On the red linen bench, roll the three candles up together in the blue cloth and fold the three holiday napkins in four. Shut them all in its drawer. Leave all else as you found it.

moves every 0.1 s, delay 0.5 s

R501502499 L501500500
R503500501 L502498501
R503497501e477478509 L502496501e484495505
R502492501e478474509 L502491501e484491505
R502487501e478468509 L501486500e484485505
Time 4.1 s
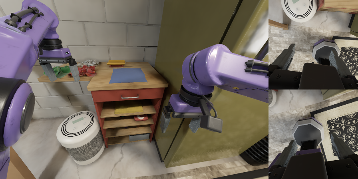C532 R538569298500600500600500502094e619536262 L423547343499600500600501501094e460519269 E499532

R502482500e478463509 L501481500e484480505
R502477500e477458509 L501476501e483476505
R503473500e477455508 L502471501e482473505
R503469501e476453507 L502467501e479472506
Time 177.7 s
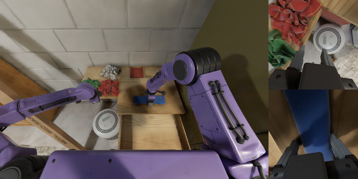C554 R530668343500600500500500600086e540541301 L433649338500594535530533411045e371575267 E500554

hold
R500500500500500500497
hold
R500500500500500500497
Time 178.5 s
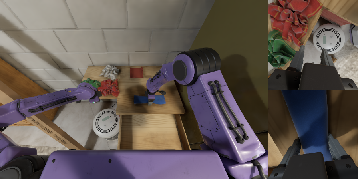C554 R530668344500600500501500600074e541542301 L433649338500594535530533411045e371575267 E500554

R500500500
hold
hold
R500500500500500500497
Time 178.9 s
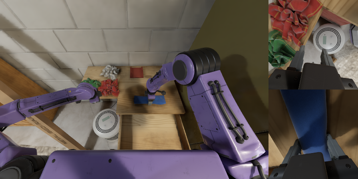C554 R530668344500600500500500600068e540542301 L433649338500594535530533411045e371575267 E500554

hold
R500500500500500500497
hold
hold
hold
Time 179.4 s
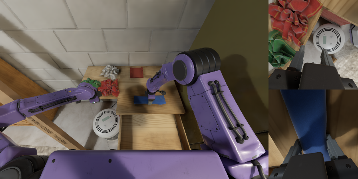C554 R530668344500600500500500600066e541542301 L433649338500594535530533411045e371575267 E500554

R500496499
R500492499501501500500
R500487499
R500483499500502500497
R500482498500502500497
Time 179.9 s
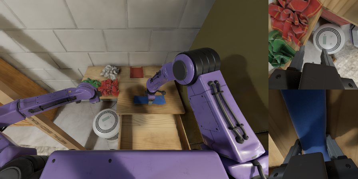C554 R530668344500600500500500600065e541542301 L433649338500594535530533411045e370575267 E500554

R500482498500502500497
R500485499500501500497
R500488499500501500497
R501492500500501500497
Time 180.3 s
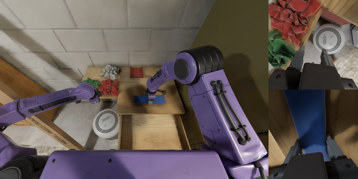C554 R530666343500600501501499600064e540540300 L433649338500594535530533411045e370575267 E500554

R501496500500500500497
R500499500500500500497
R500500500500500500497
R500500500500500500497
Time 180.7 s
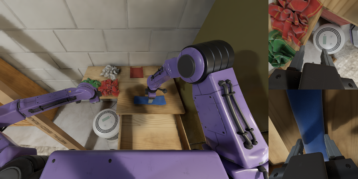C554 R530660343500600501503499600057e541535298 L433649338500594535530533411045e371575267 E500554

R500500500500500500497
R501500500500500500497
R501500500500500500497
R501500500500500500497
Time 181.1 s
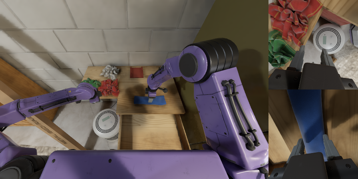C554 R530659343500600501504499600051e541534297 L433649338500594535530533411045e370575267 E500554

R500500500500500500497
R500500500500500500497
R500500500500500500497
R500500500500500500497
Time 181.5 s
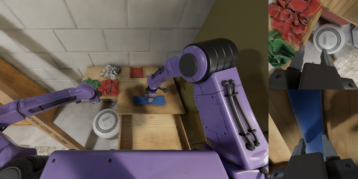C554 R530659343500600501504499600045e541534297 L433649338500594535530533411045e371575267 E500554

R500500500500500500497
R500500500500500500497
R500500500500500500497
R497500499500500500531 L496500500
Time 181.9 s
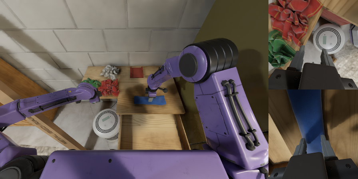C554 R530659343500600501504499600039e541534297 L433649338500594535530533411045e370575267 E500554

R492500499500499500500 L490501500501499500500
R486501498500498500528e498502501 L482502500501498499500
R482501498499498500500e500503502 L476503500502497499500
R481502497499498500514e501504503 L474503501502497499500
